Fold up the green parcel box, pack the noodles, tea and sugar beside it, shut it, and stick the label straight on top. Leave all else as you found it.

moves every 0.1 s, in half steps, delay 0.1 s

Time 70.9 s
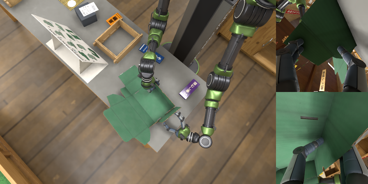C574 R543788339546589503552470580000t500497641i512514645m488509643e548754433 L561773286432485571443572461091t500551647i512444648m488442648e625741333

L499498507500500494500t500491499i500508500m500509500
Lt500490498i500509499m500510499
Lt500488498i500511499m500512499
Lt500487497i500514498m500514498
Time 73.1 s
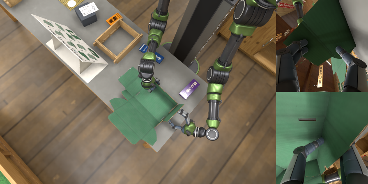C574 R544788340548588505550468581000t500498641i512513645m488510644e547754432 L569773290421487560452574453075t500547645i512454646m488455647e632751349

Rt500522486m500480491 L537500524500478500500
L536500525499480502500
R500502503 L533500523499482502500
R500504503 L527498521500484500500
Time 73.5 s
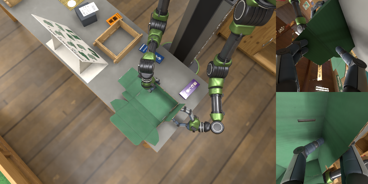C574 R544788340548587505549468581000t500498641i512513645m488511644e547754432 L574773292416487552457574448075t500547645i512455646m488455647e634755357

R500510503 L518498516i500499500
R500514503 L511498512500494500500
R500518503m500479489
R500520503
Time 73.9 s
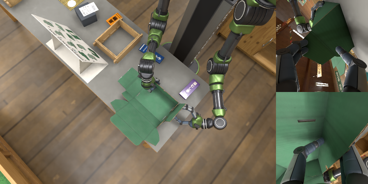C574 R544788340549587505549468581000t500499641i512513645m488511644e547754432 L577773295413487547460574446075t500547645i512455646m488455647e636757363

hold
Rm500481491
hold
hold
Li500499501
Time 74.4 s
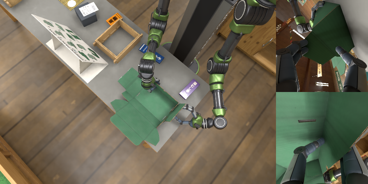C574 R544788339548588504550469581000t500500640i512514645m488512645e547754432 L577773295413487547460574446075t500547645i512454646m488455647e636757363

R502518504
R503518503 L502500501500498500500 B500500499
R507518501500496497500 L507500501 B500500496
R511518499 L516500500500496500500i500499500 B501501493
R517518499500494497500 L521498500500494500500 B501501490
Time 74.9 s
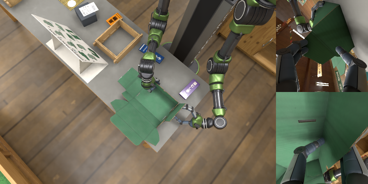C574 R544788339548588504550469581000t500500640i512514645m488512645e547754432 L577773295413487547459574446075t500547645i512454647m488455647e635757363

R522518495501492498500 L530498499500494500500i500499499 B502501487
R526518494501490498500 L535500499500492500500 B502501484
R528518492501488498500 L543498499500492500500 B502502482
R532518490501488498500 L548500499500490500500 B502502480
